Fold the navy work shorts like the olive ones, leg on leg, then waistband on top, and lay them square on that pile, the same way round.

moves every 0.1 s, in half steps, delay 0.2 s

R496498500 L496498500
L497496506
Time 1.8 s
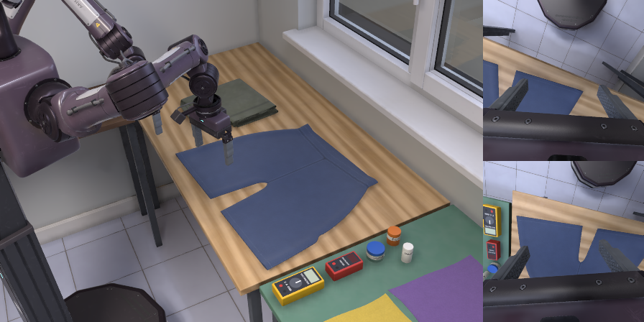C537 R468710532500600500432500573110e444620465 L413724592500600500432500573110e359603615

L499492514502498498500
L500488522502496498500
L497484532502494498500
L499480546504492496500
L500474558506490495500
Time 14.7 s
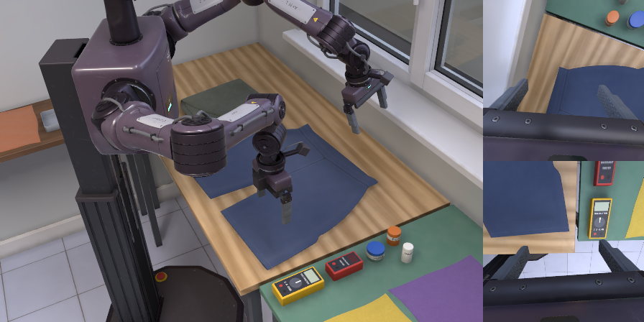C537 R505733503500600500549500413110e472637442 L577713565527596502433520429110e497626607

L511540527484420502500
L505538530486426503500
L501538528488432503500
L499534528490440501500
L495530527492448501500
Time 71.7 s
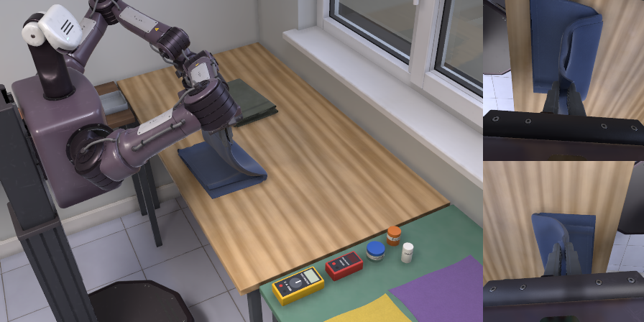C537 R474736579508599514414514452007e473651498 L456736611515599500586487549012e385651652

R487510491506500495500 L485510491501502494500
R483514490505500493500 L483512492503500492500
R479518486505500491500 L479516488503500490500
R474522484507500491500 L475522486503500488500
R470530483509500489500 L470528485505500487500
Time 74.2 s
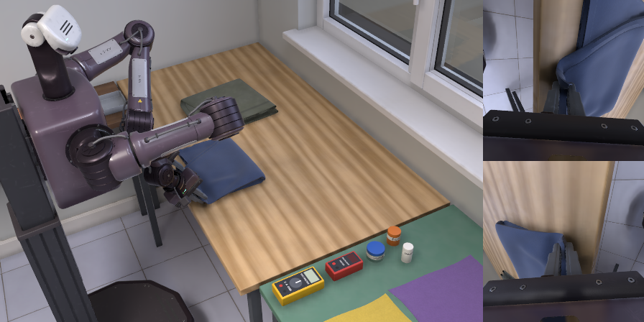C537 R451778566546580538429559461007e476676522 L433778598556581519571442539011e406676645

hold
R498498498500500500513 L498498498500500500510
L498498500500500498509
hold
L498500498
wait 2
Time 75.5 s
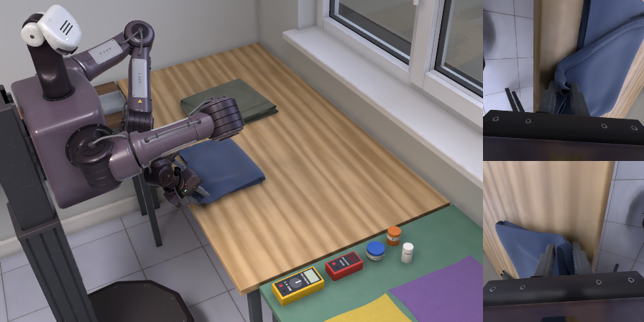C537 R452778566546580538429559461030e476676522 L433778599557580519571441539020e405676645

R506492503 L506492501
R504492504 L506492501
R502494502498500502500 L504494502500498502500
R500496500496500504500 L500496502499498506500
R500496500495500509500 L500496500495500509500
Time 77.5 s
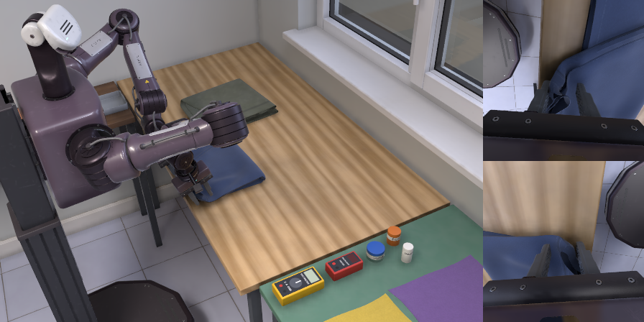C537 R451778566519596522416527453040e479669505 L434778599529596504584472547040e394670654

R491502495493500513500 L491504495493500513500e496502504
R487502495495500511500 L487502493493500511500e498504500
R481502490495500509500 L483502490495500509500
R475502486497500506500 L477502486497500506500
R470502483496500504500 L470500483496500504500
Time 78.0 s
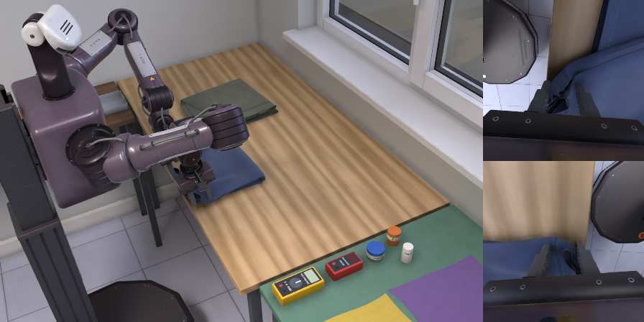C537 R449779565505599514413511452040e479670503 L431779597515599496587489549040e393670655

R468500481498500502500 L468500481498500502500
R466500481500500502500 L466500481500500502500
R466500481 L464500481
R468498481 L466500481
R470496483e499496508 L470498483
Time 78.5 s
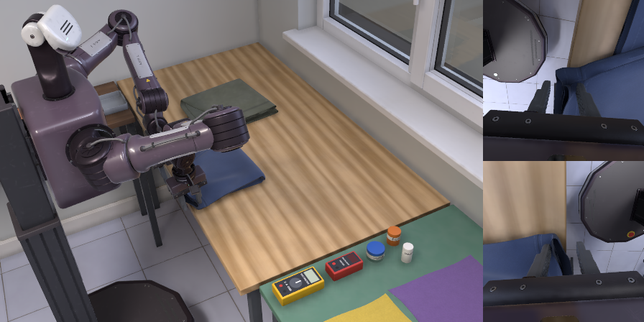C537 R441780561501599513413507451040e480671503 L424780593512599495587492549040e393671655

R477490488 L477490486
R483478492498500500500 L483478490
R487466493498500502500 L489466495498500502500e488472501
R491456495498500502500 L491456495
R500450500498500502500 L498450500498500502500
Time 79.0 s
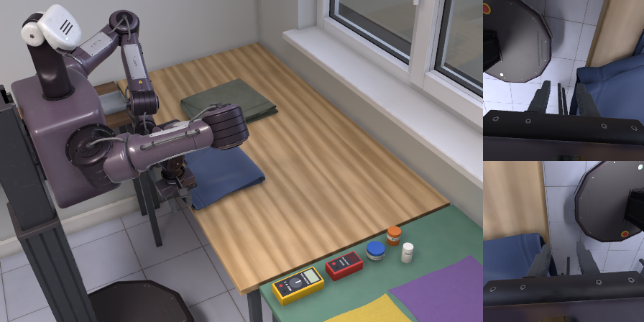C537 R435777557501599512413507451040e479670505 L417777589512599495587492549040e394670654

R511452507498500502500 L509450511498500504500
R526454518496500504503 L522452524499500506503
R541454526496500504500 L536454535499500506500
R549460531496500504504e491474487 L542460542501500506504
R552468533496500502500 L545468544500500504500
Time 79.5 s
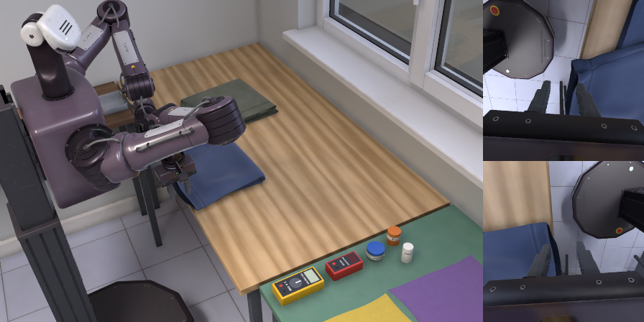C537 R438763559498599510413503451040e477661498 L420763593508599493587497549040e384660657

R554476535496500502503 L547478548500500504507e488488501
R556486535496500500500 L547486550500500504500e498490496
R560492536494500501503 L549490551502500504503e507494493
R562492538494500501500 L554492555502500504500e511496493
R562492538496500498503 L554492557502500504500
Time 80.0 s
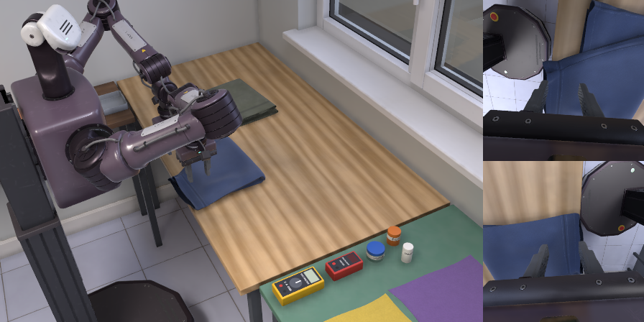C537 R452757568495600507413499451047e476657499 L432757605503600493587501549047e381658658

R560494536496500498500 L552492553504500504500
R554496535 L547496548504500504505
R549498531498500500500 L544498540
R545500526498500500504 L540498536502500502500
R541500524498500498500 L535498533
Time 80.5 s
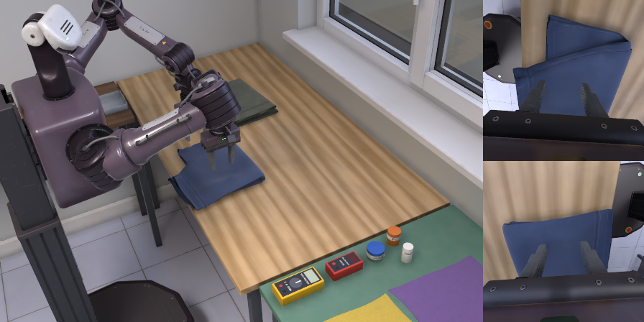C537 R469755579495600502413496451053e475657508 L446755620499600495587503549055e385657655

R538500522498500498500e490500539 L533500531502500502503e526500481
R536502521498500500500 L533502529e530500479
R534502521498500500503 L531502525
R532504519 L528504523500500502500
R530504517 L526504522500500502503
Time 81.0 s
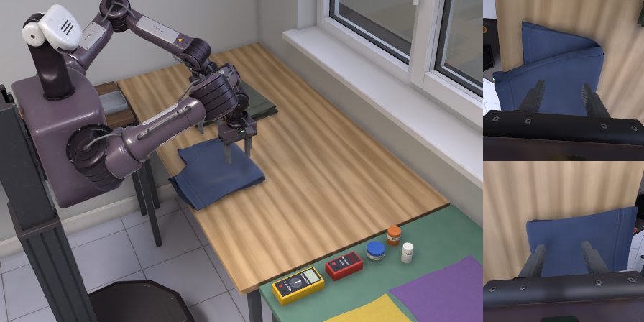C537 R482756587494600499413494451060e472658520 L458756630497600496587504549058e393657650

R528504515498500500500 L524504522502500502500
R525504514 L522504520
R523506514 L522506518
R523508512500500500503 L522506516
R521506512 L521506514
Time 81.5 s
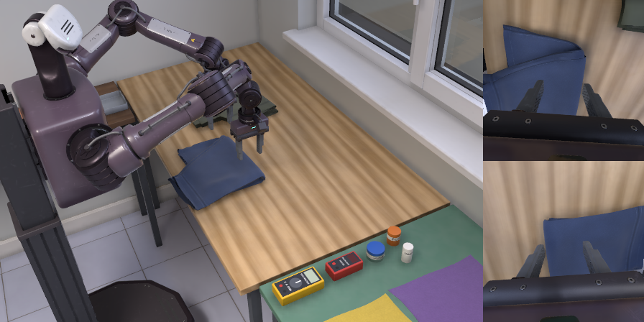C537 R490757592494600497413493451060e471661527 L465757637495600497587506549061e399660646

R521506510498500500504 L519506514500500502503
R519508510 L517506512
R515504509 L513504511
L504500504
hold
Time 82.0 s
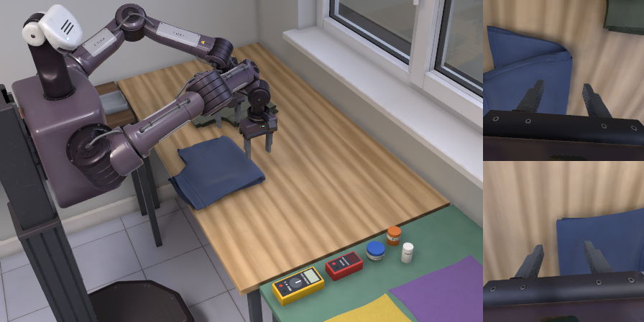C537 R497760596493600496413492451064e468665534 L471759641494600496587507548064e404663643

hold
hold
R498500498
hold
hold
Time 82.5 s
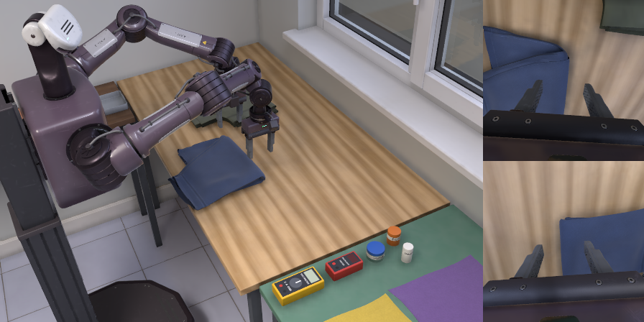C537 R497760596494600496413493451064e468665534 L472759641494600496587507549064e404663643

hold
R498504496 L498504498
R496510496500500500496 L498510498500500502496
R494518497498500502500 L496518498
R494524499498500504491 L494526497498500504491
R492532499498500504500 L494534499497500506500
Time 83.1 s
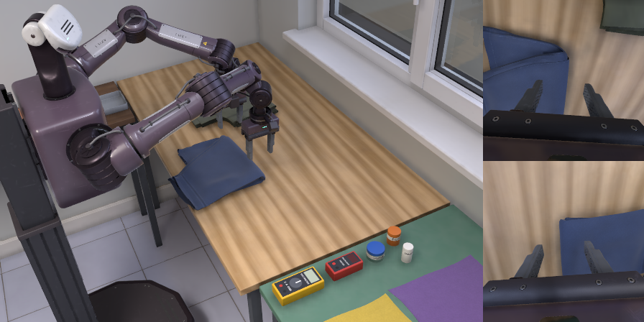C537 R497761596494600496413492451064e468666534 L472761642494600496587507549064e405664642

R490540497497500506490 L494540497497500506495
R491542495497500506500 L494542497497500506500
R491540495498502504497 L492542497499500506497
R491536495498502504500 L491536495498500504500
R491528495498500504500 L493528495498500502500
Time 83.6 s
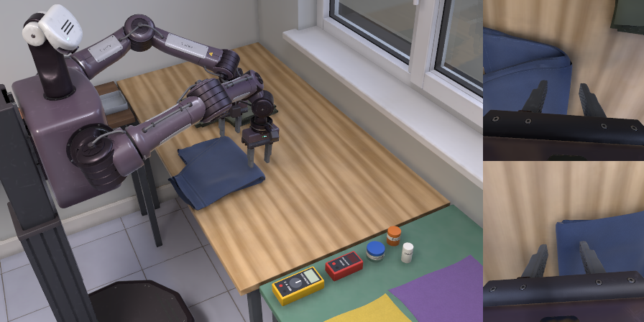C537 R495771596488599493414486452050e468673538 L471771641488599494587513548050e409671640

R494518497 L494518499498500502500e511532491
R496512496 L494512497
R498504496498500500500
R498500496 L498500498
hold
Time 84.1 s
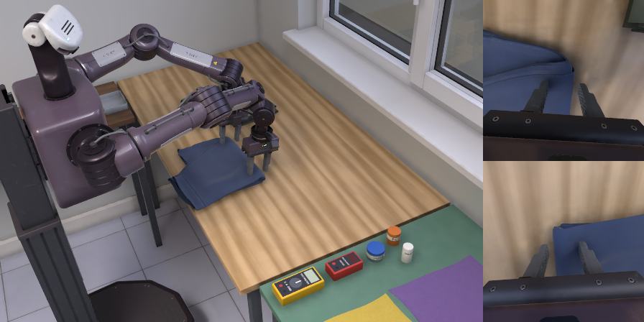C537 R494778596485599492414483452047e467679541 L470778641485599492586517548047e411677639

hold
hold
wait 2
R497498494
hold
hold
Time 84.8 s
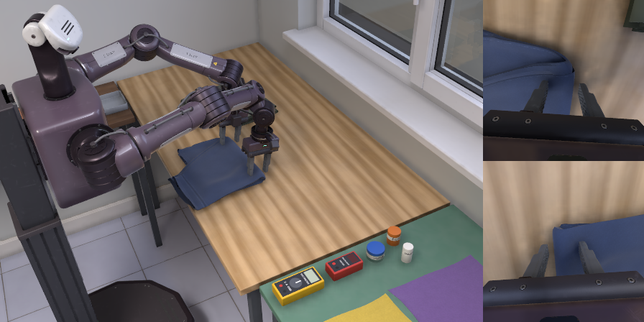C537 R494778596485599491414483452047e467679541 L470779641485599492586517548047e411677639

hold
R498500498 L496500498
R498502496 L496502498
R496504496 L496504498
R496506496 L498504496
R496506496 L498502496
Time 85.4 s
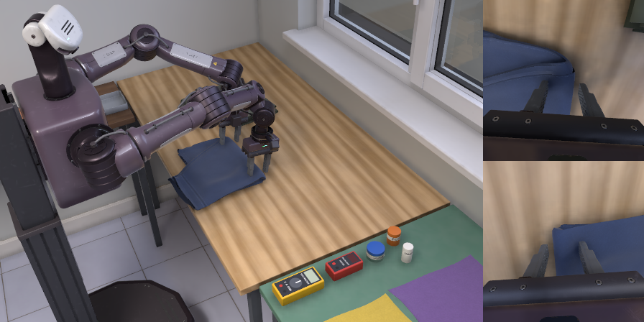C537 R494779595485599491414483452047e467679541 L470779641485599492586517548047e411677639

R498504496 L496502498
R498504496 L496504498
R498504496 L496504498
R497504494 L496504496
R495506494 L496504496
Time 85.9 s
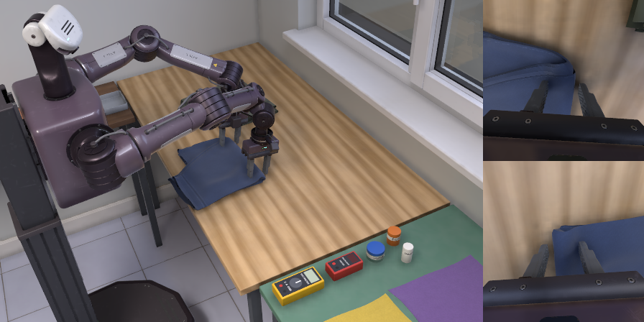C537 R494781595485599491414483452047e467680541 L469780641485599492586517548047e411678639

R496506496 L496504496
R496506496 L496506498
L498506498
hold
R496506496500500502500
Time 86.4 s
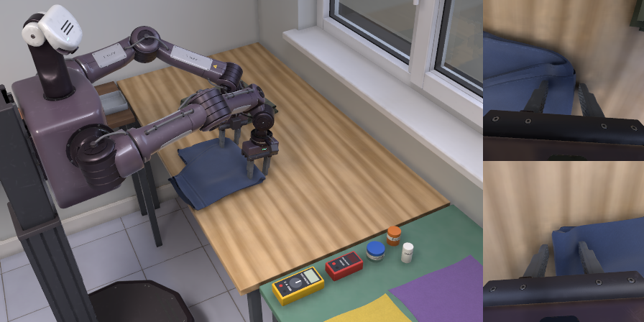C537 R494781595486599492414483453047e467681541 L469782640485599492586517548047e411679639

hold
hold
R496506496500500500495 L498504498500500502495
hold
L496506498
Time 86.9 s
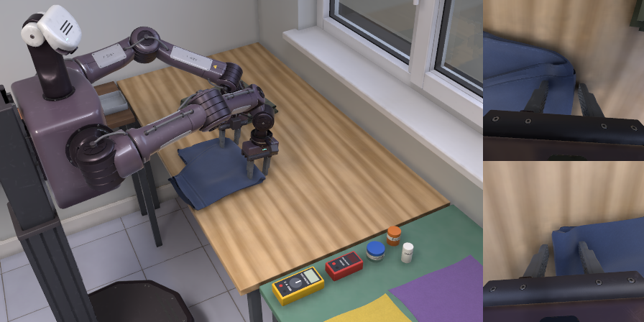C537 R494781595485599492414483453047e467681541 L469782640485599492586517548046e411679639

hold
L496504498
hold
R496506496498498502494 L496504498500500500495
R493506495 L494502497
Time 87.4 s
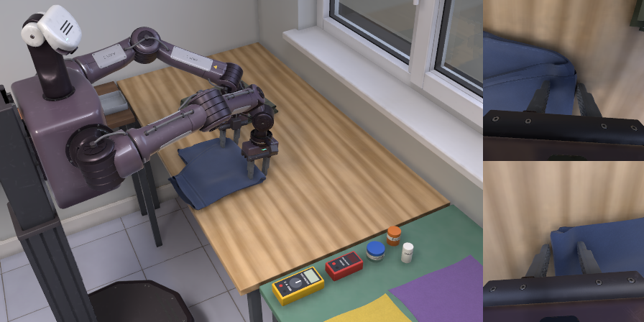C537 R493782595486599492413484453042e467681540 L469782640485599492586517548042e411679639

R491504495500500500493 L492502497500500500492
R489504493 L492502497
R491504493500500502495 L492502497500500502495
R491504495498500504500 L491502495498500504500
R491506493496500504493 L491504495497500506493
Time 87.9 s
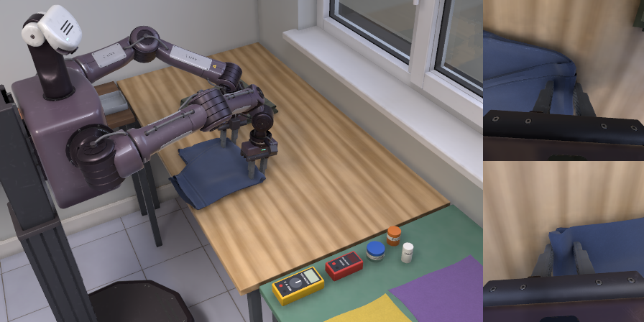C537 R492782595485599492414483452027e468680540 L468781640485599492586517548027e411679640

R491504493497500506500 L489504495497500506500
R491504493497500506494 L489504495497500506493
R491504493495500507500 L489502495497500506500
R491504493496500504493 L489504495499500506492
R489504493 L490502497
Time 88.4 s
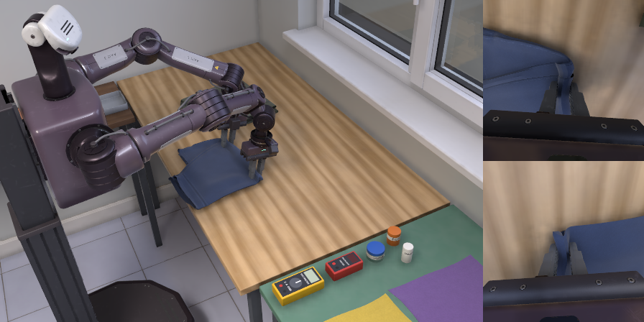C537 R491781594480597489415477453017e465682543 L467781639480597489585523548018e413680637

R491504491500500500493 L489504495500500502492
R493502493 L489504495
R493506493498500500495 L491506495500502500495
R495506494498500500495 L494506497500502500495
R495506494498500500495 L496506498500500500495
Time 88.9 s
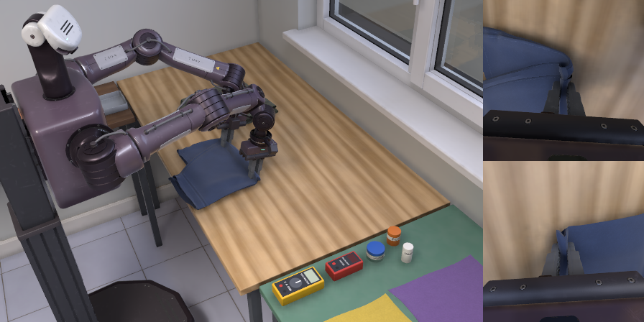C537 R490781594479597489415476453011e466682542 L466781639478597488584525548010e413680637

hold
R497504494 L496506498
L496504498
R497506494
hold
hold
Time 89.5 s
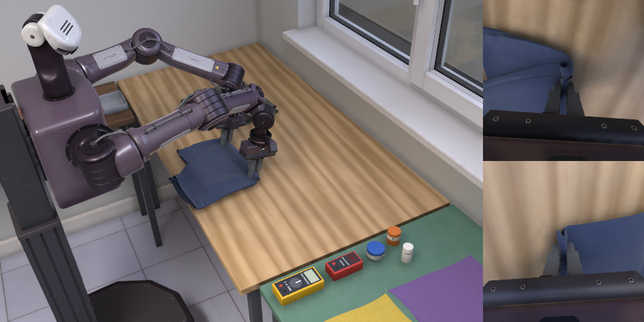C537 R490781594478597488415475453009e465682543 L466780639478597488584525547008e412680637

hold
R495498492 L496498498
R493490491500500498500 L494490497502500498500
R493486491502500498500 L491484495
R493482493502500498500 L491480495502502498500
R491478493502500496500 L492476497502502496500
R491476493 L492476497502500496500
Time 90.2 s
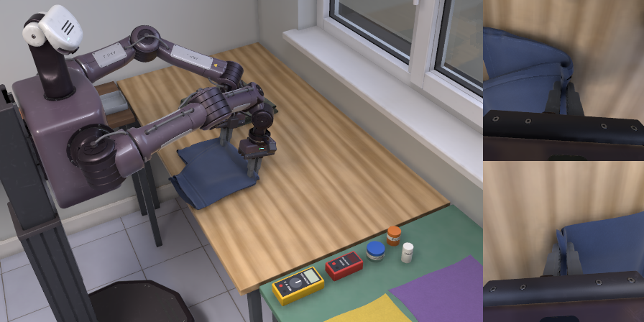C537 R490779593479597489415476453008e467679540 L465779638479597488585524547008e411678639

R491474493502500498500 L491476495502500498500
R493474493502500498500 L491474495504500498500
R493470493502500496500 L491470495
R489468491502500496500 L489468493502500496500
R489464491504500496500 L487466491502500496500
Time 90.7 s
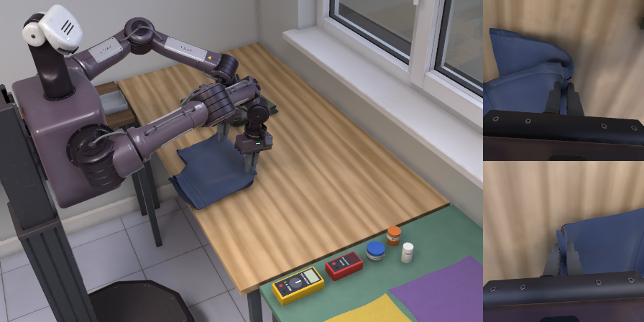C537 R488772592483598490414480453008e470672534 L464771637482598491586520547008e406671644

R489464491502500496500 L489462493504500496500
R489460491502500496500 L489460491504500496500
R487456489504500496500 L487458489502502496500
R485452487503500494500 L485452489504500496500
R485448487503500494500 L483448488503500494500e479468506
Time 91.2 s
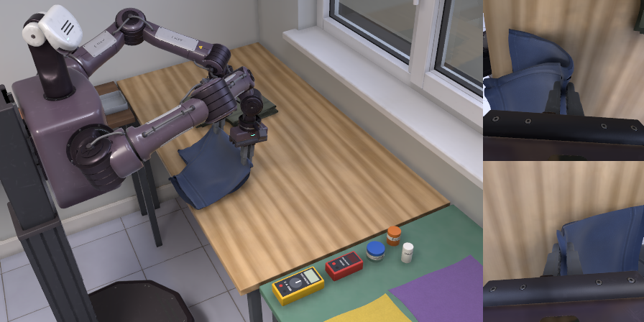C537 R485762590487599493413485452008e472665526 L461761635487599493587515548008e399665648

R484444485501500494500 L481444486503500494500
R484442483502498496500e494462479 L480440484503498494500e474460503
R484440483504496496500e489456475 L480440480503496494500e474454497
R484436481503496494500e483448474 L478438476503496494500e473458495
R484438478503496494500e483452474 L475438474504496496500e473456491
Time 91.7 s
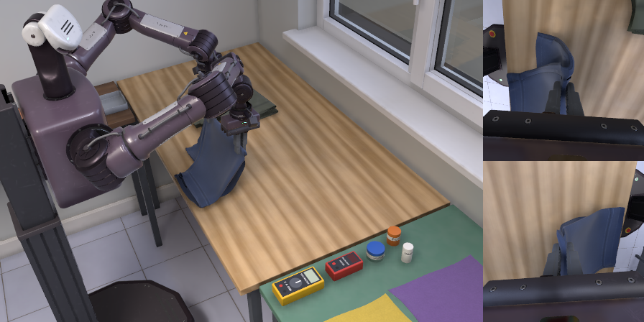C537 R481747587492600496413491451008e471654518 L456746632493600496587508549008e390653650

R486440477504494496500e487462471 L477440472504496496500e477458488
R491444473502492496500e485466471 L477446466502492496500e479464486
R495448470502488496500e477458472 L478448460502488498500e480460480
R501450466502484498500e477460468 L477450452502486498500e486466479
R504452461502482498500e482470464 L478452442502482498500e490466477
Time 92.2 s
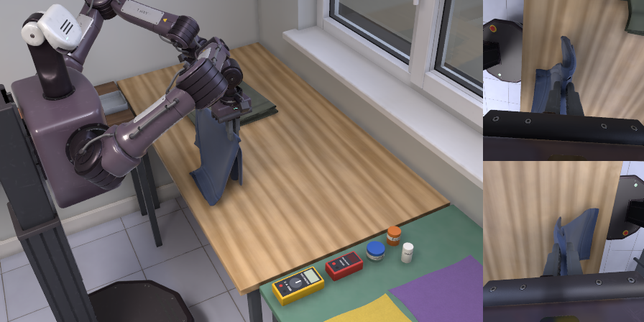C537 R478732581497600498416497447008e468644510 L451732625498600499585503553008e383644648

R508458459502480498500 L480458436502478498500e493468473
R512464459502478498500 L481464432502478498500e502476476
R514474460500476498500 L481474432500476500500e510488481
R515482464498476500500 L483482433500476500500e512484477
R515488466500474500500 L485488433500474500500e511480469
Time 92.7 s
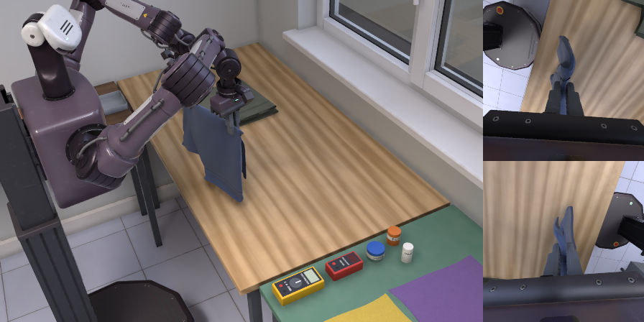C537 R480720571500600500427500432008e463636498 L446720609500600501574500568008e379635642

R515488466500472500500 L485490429500472500500e517486470
R515490464500474498500 L487490427500472500500e524496476
R515492468500474498500 L489492429498474500500e530500477
R515494472500474500500 L491494433498474500500
R516494476500476500500 L494496438500476500500
